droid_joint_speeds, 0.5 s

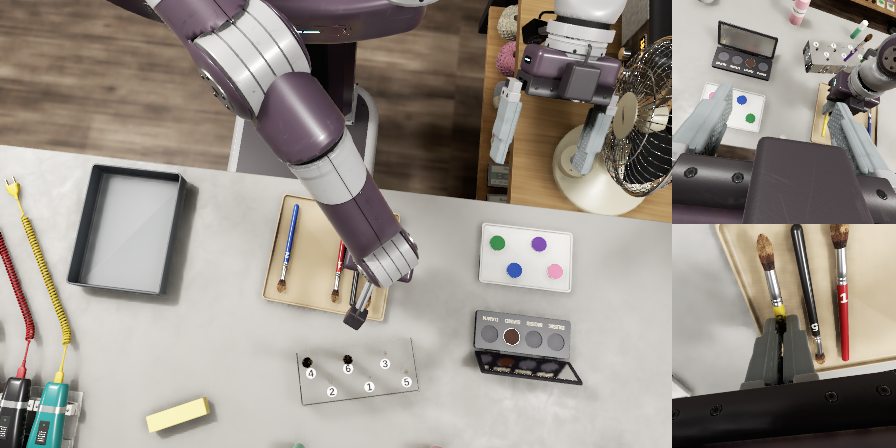R joints -48 80 11 48 8 46 -131, 381 206 34, -12 1 -99, -11 -99 0, 8. L joints 81 10 37 134 -84 -53 7, 269 376 275, 79 -4 -61, 3 -99 11, 94. Torso joints 819. Camera 521 159 913, -21 -3 -98, -12 99 0

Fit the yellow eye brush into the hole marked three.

[-0.01, -0.77, 0.45, 0.71, -0.36, -1.04, -0.39, 1.00, 0.00, 0.00, 0.00, 0.00, 0.00, 0.00, 0.00, 0.00, 0.000]
